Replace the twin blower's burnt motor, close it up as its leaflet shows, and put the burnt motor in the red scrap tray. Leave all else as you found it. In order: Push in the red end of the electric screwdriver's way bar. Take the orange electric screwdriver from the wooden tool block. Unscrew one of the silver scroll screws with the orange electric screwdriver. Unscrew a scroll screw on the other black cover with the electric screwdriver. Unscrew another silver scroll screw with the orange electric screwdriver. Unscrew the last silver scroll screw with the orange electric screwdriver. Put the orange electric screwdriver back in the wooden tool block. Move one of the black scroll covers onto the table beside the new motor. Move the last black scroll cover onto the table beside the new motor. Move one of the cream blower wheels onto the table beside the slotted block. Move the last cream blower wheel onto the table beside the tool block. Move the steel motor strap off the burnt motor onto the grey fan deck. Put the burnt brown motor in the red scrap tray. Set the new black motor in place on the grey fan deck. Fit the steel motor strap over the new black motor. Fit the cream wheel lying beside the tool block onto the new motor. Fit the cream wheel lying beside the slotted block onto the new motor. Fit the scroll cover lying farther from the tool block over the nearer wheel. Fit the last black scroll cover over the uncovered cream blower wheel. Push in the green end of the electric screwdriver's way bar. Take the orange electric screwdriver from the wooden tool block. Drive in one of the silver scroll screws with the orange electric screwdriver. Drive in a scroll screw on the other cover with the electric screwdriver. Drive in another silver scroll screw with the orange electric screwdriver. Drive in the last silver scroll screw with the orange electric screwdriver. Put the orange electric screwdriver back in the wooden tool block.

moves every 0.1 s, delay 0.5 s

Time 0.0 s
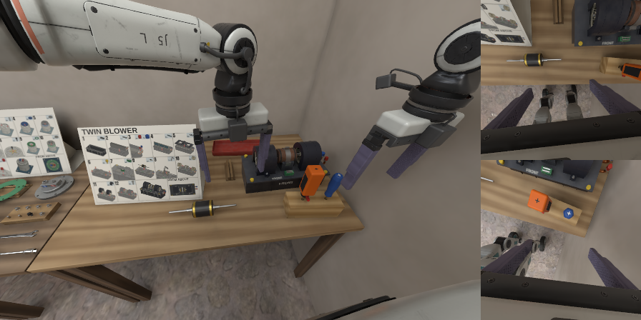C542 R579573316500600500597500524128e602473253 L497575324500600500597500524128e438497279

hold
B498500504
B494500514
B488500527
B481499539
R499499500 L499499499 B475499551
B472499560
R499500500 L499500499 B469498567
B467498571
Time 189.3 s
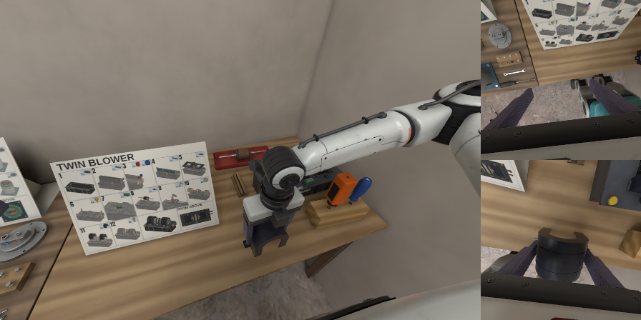C542 R519616303500600500595500531097e590527311 L406545276500600500597500524128e370506216

R511469512500508500500
R517465520500513500500
R523465526500517500500
R526466528500518500500
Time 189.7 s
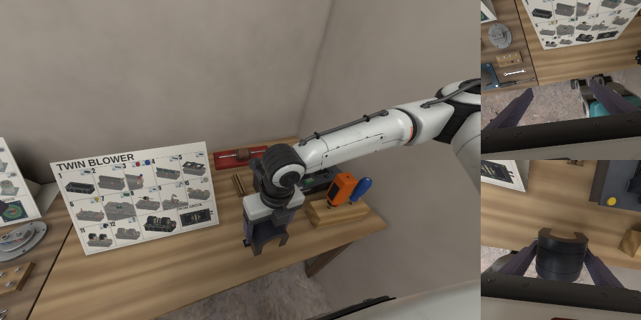C542 R519614303500600500595500531097e590527311 L406545275500600500597500524128e370506216

R525466528500518499500e519489484
R525466528500518499500e514489486
R525466529500518499500e512492488
R525467529500519499500e509492490
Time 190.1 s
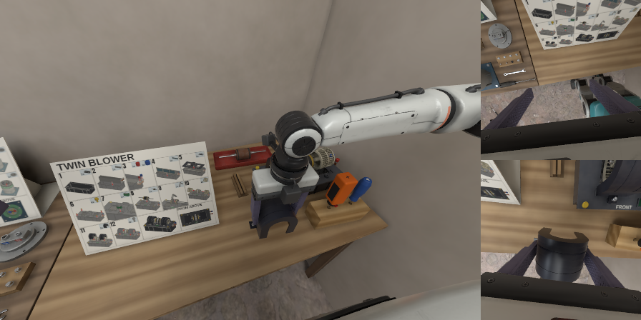C542 R525600310499600500599500515097e598522307 L406545276500600500597500524128e370506216

R525469529501519499500
R525474528501518499500
R525480528500518500500
R525486529500518500500
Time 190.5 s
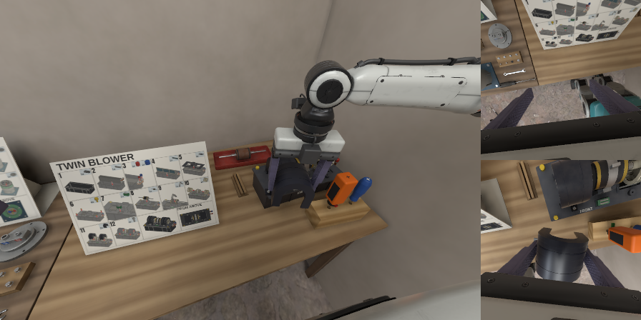C542 R536585322500600500599500487097e607518299 L406545276500600500597500524128e371506216

R525491529501518499500
R525497528501518499500
R525501528501518500500
R526503529501519500500e499500501
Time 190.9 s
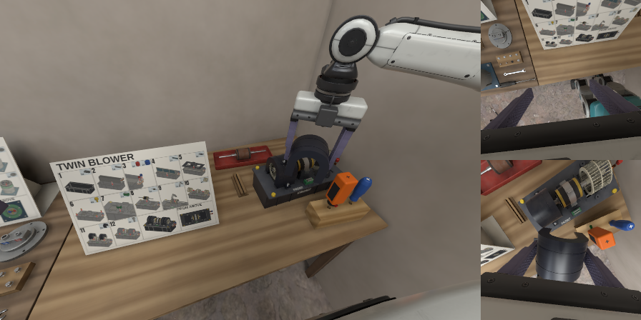C542 R548572335500600500591500460097e610515295 L406545276500600500597500524128e370506216

R526505529501519499500e496498503
R525505529501518499500
R524506528500518499500
R524507528500518500500
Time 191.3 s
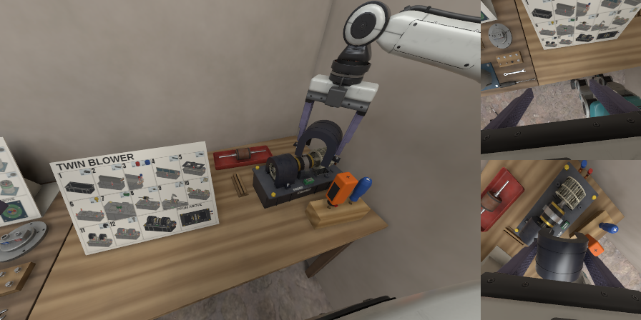C542 R559569347500600500577500436097e611515295 L406545276500600500597500524128e370506216

R524510527501517500500
R520516522501514499500
R513521516501510499500
R506519509501505500500
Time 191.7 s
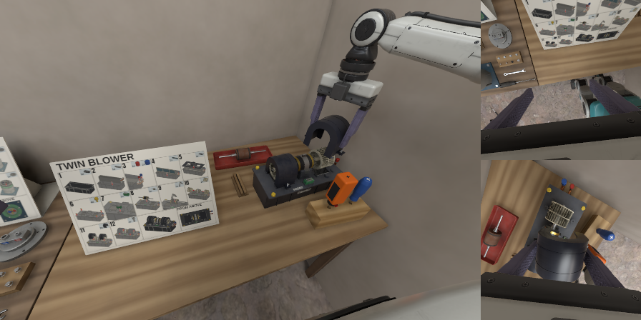C542 R570571360500600500555500417097e609515296 L406545276500600500597500524128e370506216

R503514503501502500500
R501507500
hold
hold
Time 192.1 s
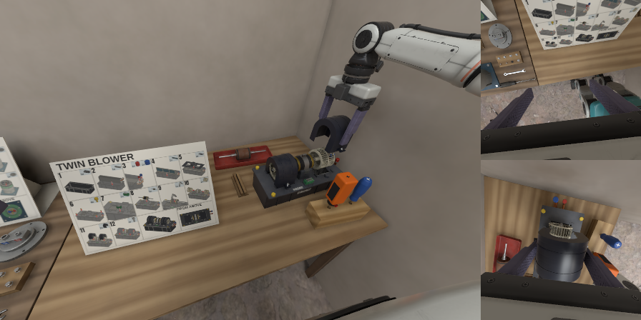C542 R580577370500600499534499406097e606518300 L406545276500600500597500524128e370506216

hold
hold
R500504500
R500509500
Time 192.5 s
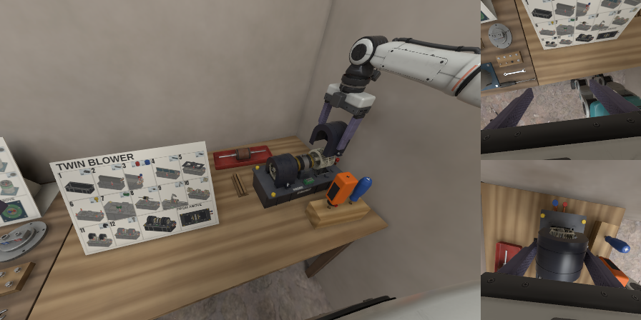C542 R581582372500600500531500405097e606520301 L406545276500600500597500524128e370506216

R501518499501500499500e505503496
R500525499503500499500e508505495
R499528500504500499500e508507495
R500529500503500499500
R500523499503500499500
R500517499
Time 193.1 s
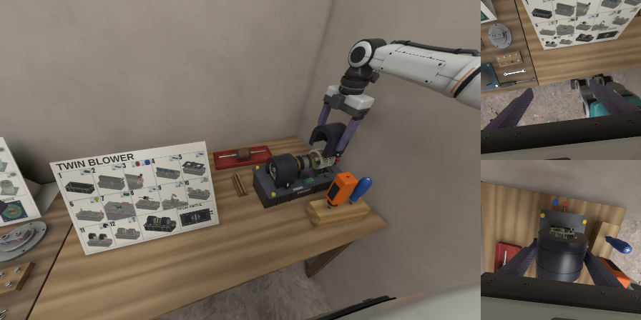C542 R581584372500600500531500405097e606521301 L406545276500600500597500524128e370506216

R500512500502500500500
R500509500
R500504500
hold
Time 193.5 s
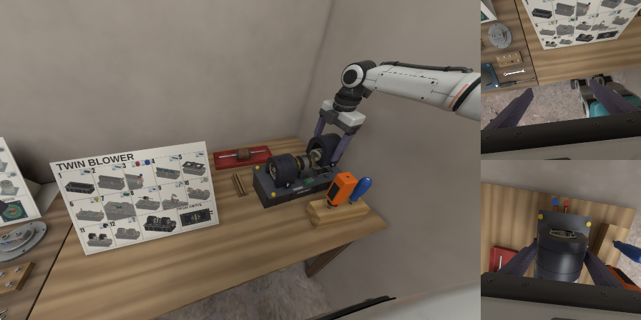C542 R581596372503600505531504405097e609524299 L406545275500600500597500524128e370506216

hold
R500502500
R500504500500500499500
R500505500
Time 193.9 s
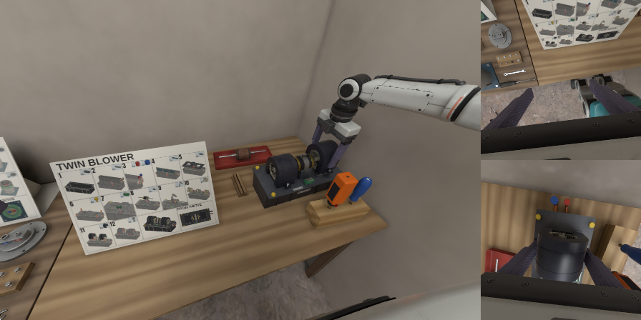C542 R581602371503600508531506405097e610526298 L406545276500600500597500524128e370506216

R500504499
R500502498
hold
R500499499498500500500
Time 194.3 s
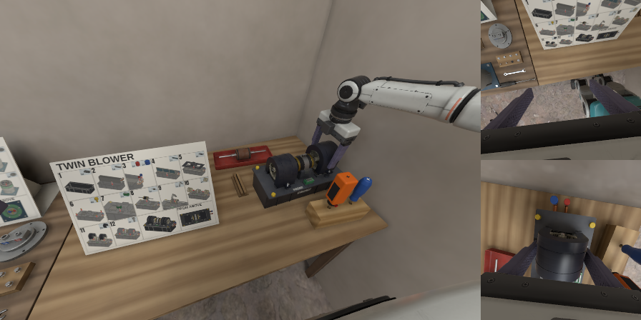C542 R581603371503600508531506405097e610527298 L406545276500600500597500524128e370506216

R500501500497500499500
R499501500496500499500
R499502501496500499500
R499501500
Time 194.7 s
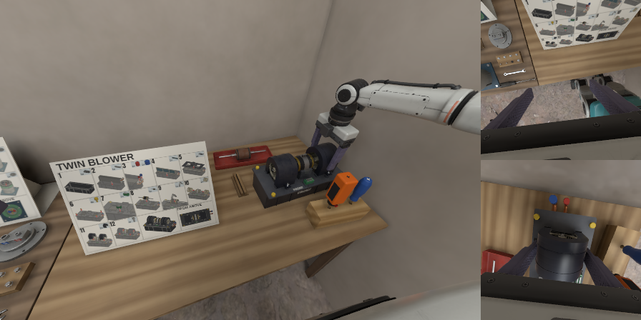C542 R581605371504600508531506405097e610527298 L406545275500600500597500524128e370506216

R498500500
R499500500500500501500
R500501501499500502500
R500502501499500503500
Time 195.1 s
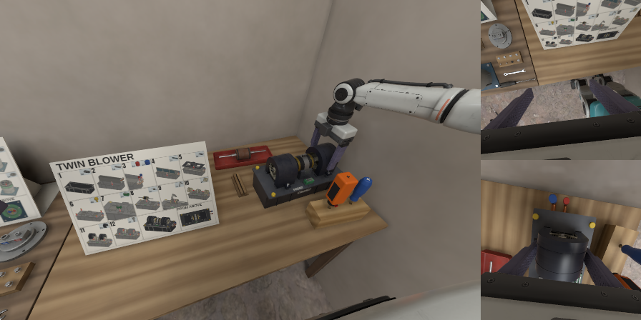C542 R581606371505600503531502405097e608527300 L406545275500600500597500524128e370506216

R501502500499500503500
R501503500
R501503500500500501500
hold
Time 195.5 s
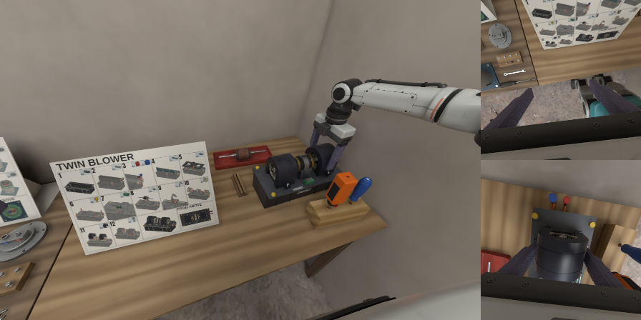C541 R581606371504600501531500405097e606528302 L406545276500600500597500524128e370506216

hold
R500500500
hold
R500500500500500500517
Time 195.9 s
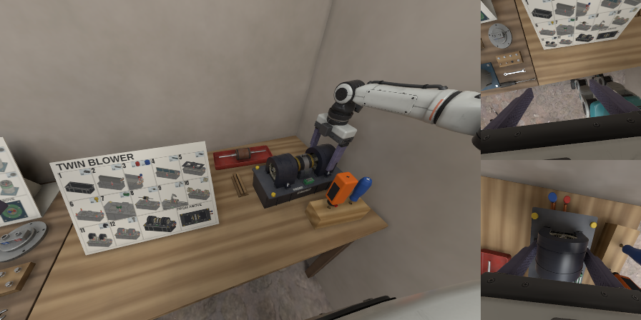C542 R581607371501600500531500405097e607529302 L406545276500600500597500524128e370506216

hold
hold
hold
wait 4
R500495500
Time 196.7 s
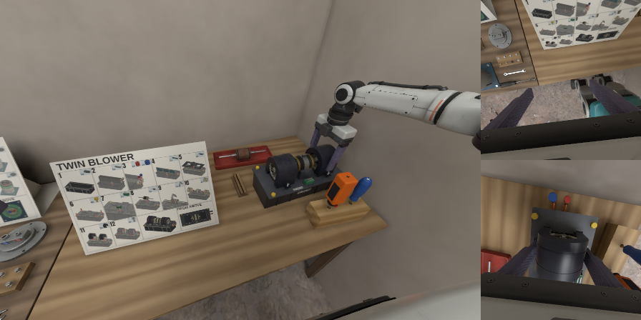C542 R581607372500600500531500405097e607529302 L406545276500600500597500524128e370506216

R500488500
R500477500
R500466500
R500456500e498481498
R500452498500500500495
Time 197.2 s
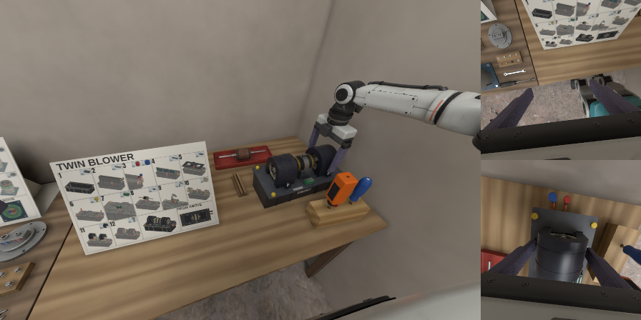C542 R581607371500600500531500405114e607529302 L406545276500600500597500524128e370506216

R499453490499501500500
R498458480499502500486
R497471467500503500500
R497484456500504500479
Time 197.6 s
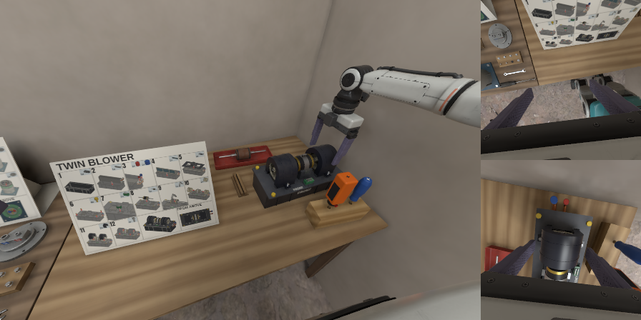C542 R581595371500600501531500405114e607526301 L406545276500600500597500524128e370506216

R497495450499504500500
R496501449499504500491e525507472
R495503449499504500500
R495503450498504500495
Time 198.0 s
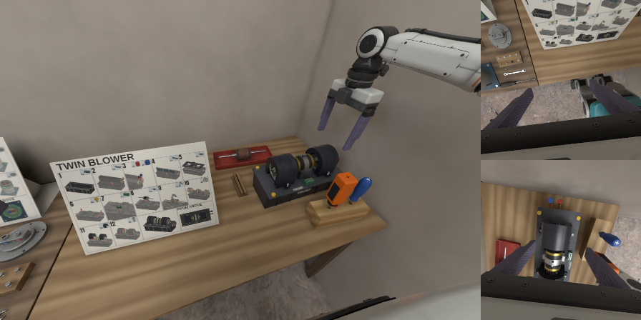C542 R580576365500600501529501404101e609518297 L406545275500600500597500524128e371506216

R497507459498503501500
R498512470498503501500
R498513483
R499511494
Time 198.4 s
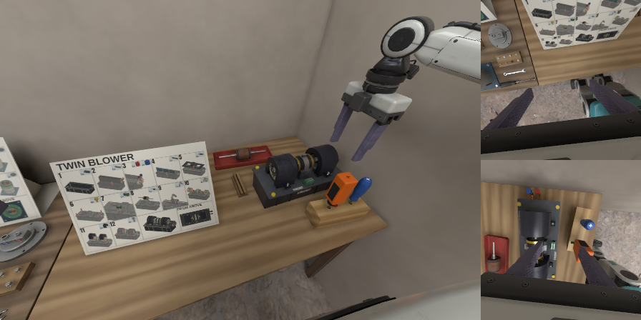C542 R579573344501600502523501403081e621520285 L406545275500600500597500524128e370506216

R499507499
hold
R500500500
hold
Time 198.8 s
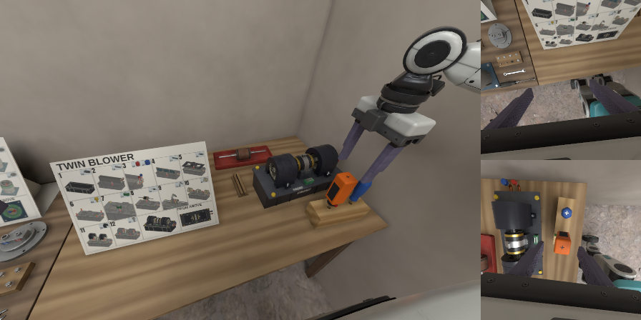C541 R577577328500600501518501402076e628526275 L406545276500600500597500524128e370506216

R500501500
R500505500
R500512500
R500522500
R500530499
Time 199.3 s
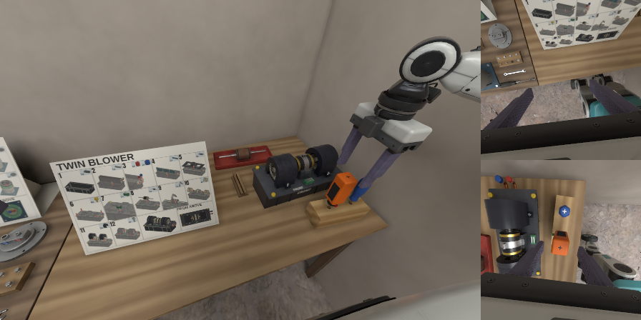C542 R577579327500600500518500402076e628527275 L406545276500600500597500524128e370506216

R500534500
R500535500
R501535499
R500534500501500500500
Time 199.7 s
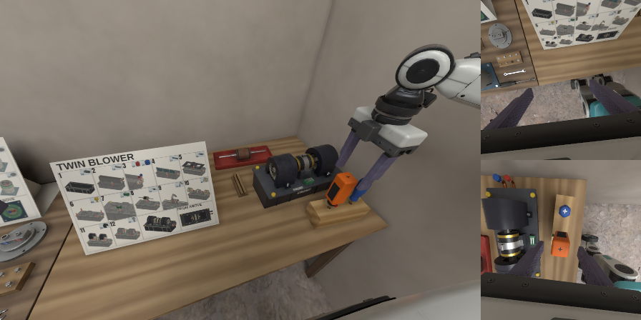C542 R577583327500600500518500402076e629528274 L406545276500600500597500524128e370506216

R500533500
R500529499
R501518495
R502506492
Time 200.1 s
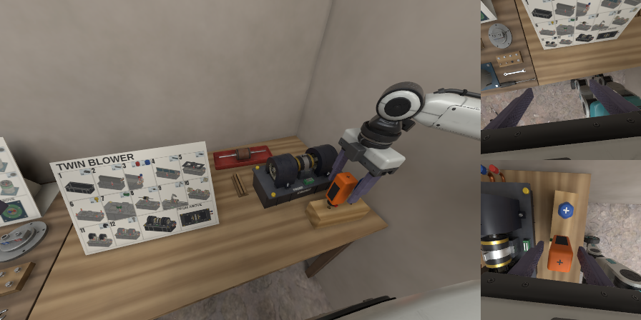C542 R577598327500600499518499402076e629531274 L406545276500600500597500524128e370506216

R502501490
R502500491
R501500494
R500499499500500500496
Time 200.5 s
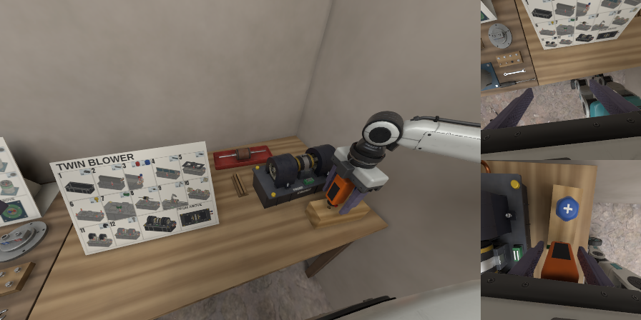C542 R577612326501600500518500402076e629534274 L406545275500600500597500524128e370506216

R499498502
R499495504500500500489
R499493507
R498492508500500500493
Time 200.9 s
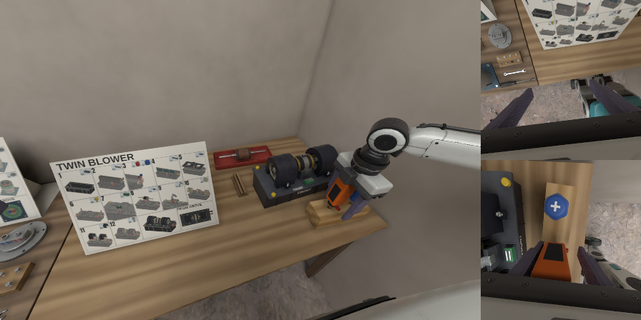C542 R578613323500600500518500402076e631535270 L406545276500600500597500524128e370506216

R498492507e496493506
R499494506
R500497504
hold
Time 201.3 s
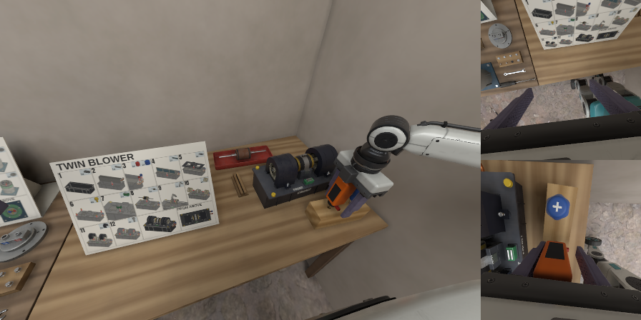C542 R578611324500600500518500402065e631535271 L406545276500600500597500524128e370506216

hold
R500499500500500500460
R500499500500500500460
R500500500500500500460
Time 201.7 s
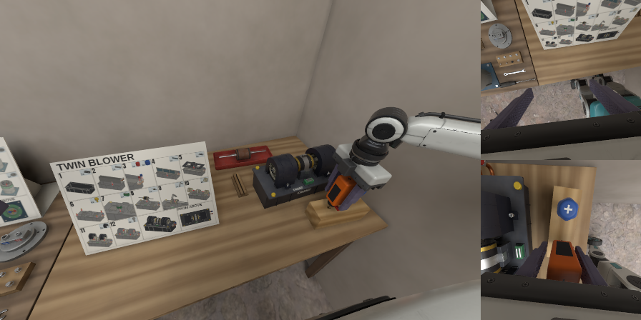C542 R577608327500600500518500402062e630533273 L406545276500600500597500524128e370506216

hold
R500500500500500500460
R500500500500500500460
R500499500500500500490
R500494500500500500490
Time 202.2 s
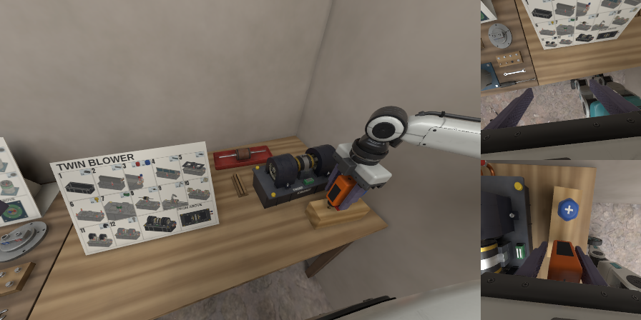C542 R577608327500600500518500402062e629532273 L406545276500600500597500524128e370506216

R500487500500500500490
R500478500
R500470500
R499464500
R500462500
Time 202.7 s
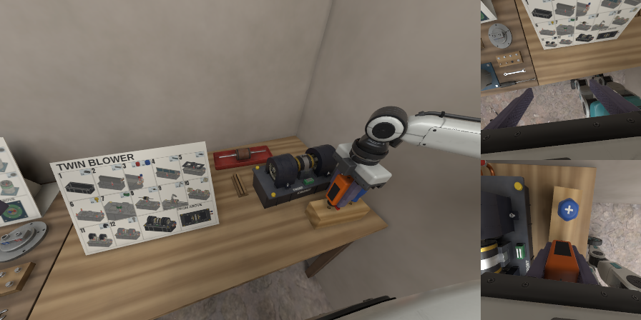C542 R577608327500600500518500402042e629532273 L406545276500600500597500524128e370506216

R500470500
R500481500
R500491500
hold
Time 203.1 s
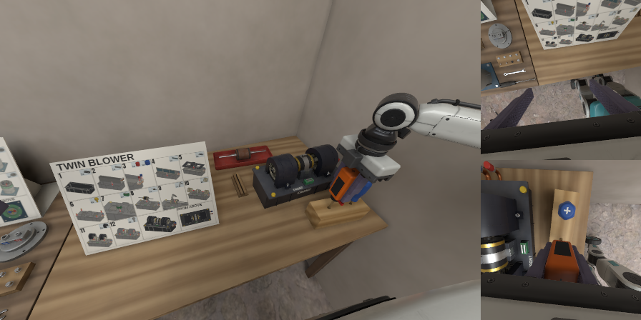C542 R577599327500600500518500402042e630532273 L406545275500600500597500524128e370506216

hold
R500493500
R500485500
R499474500
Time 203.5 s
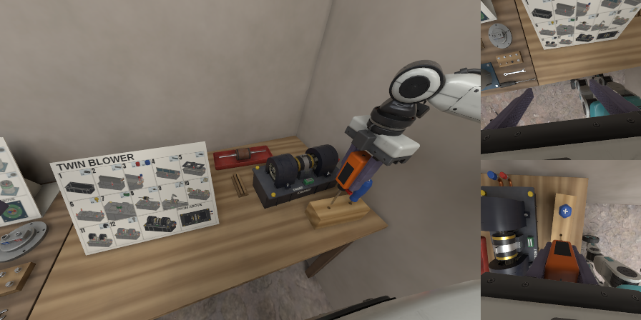C542 R577587327500600500518500402042e629530273 L406545276500600500597500524128e370506216

R499467500
R500472500
R500481500
R500491500
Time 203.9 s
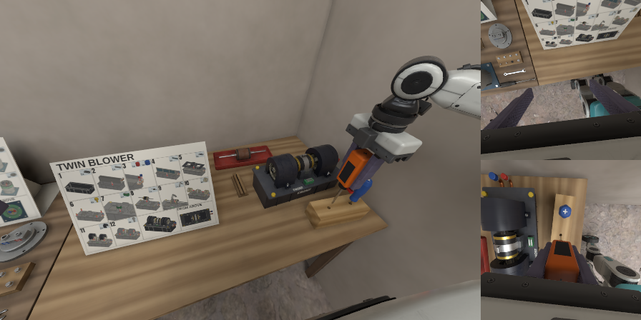C542 R577585327500600500518500402042e629529273 L406545275500600500597500524128e370506216

R500497500
Re500497499
hold
hold
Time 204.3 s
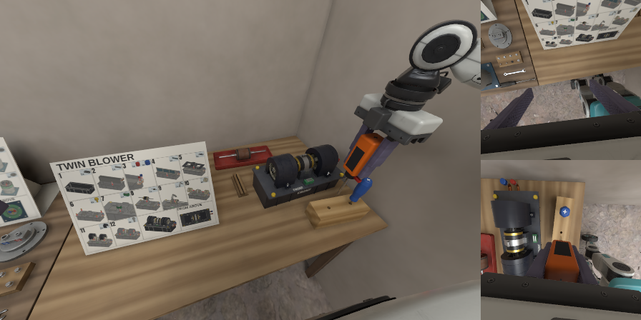C542 R577573327500600500518500402042e628526275 L406545276500600500597500524128e370506216

B501500501
B509500510
B522500523
R498499502 B532501532
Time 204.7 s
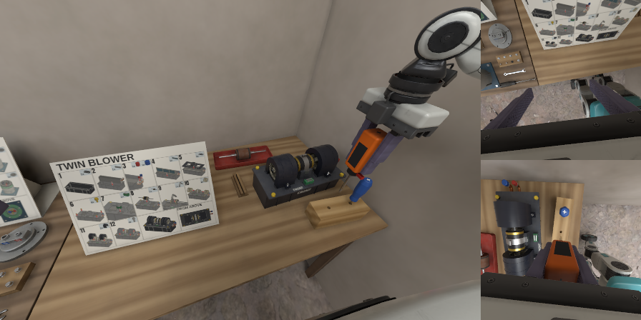C542 R577571327500600500518500402042e628525275 L406545275500600500597500524128e370506216

L498502503 B530501529
B518500517
R502498496
hold
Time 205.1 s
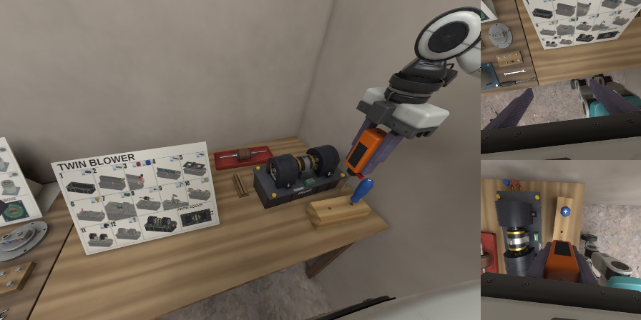C541 R577571327500600501518501402042e627525276 L406545276500600500597500524128e370506216

L501499499
hold
hold
hold
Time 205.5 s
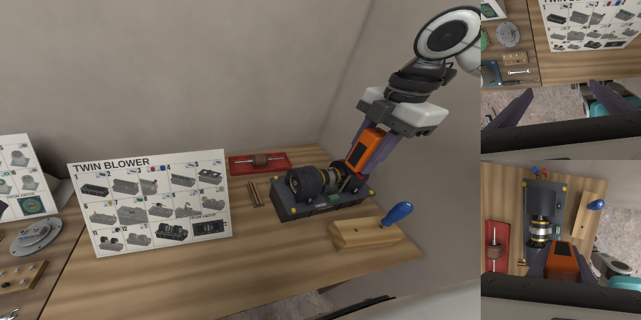C542 R577571327501600499518499402042e628524275 L406545275500600499597500524128e371506214

R501493500
R502486501
R509478504
R519474509
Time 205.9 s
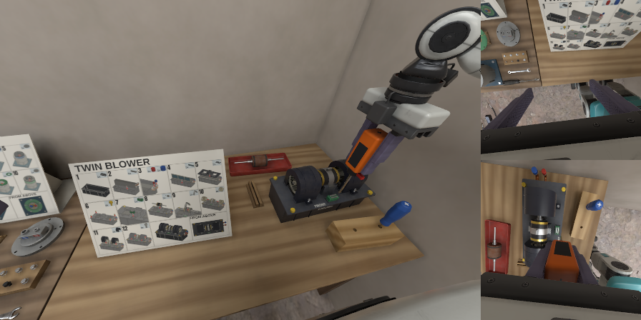C542 R577571327500600500518500402042e628525275 L406545276500600500597500524128e370506216

R532477515500500501500
R542482519
R542487518
R535492515e500495498
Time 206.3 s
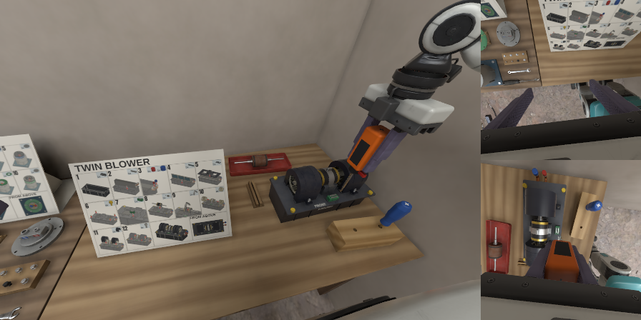C542 R578568327500600500518500402042e627524276 L406545276500600500597500524128e370506216

R521500510e501495496
R508505504e501502499
R501505501500500500500e501503499
R500502500
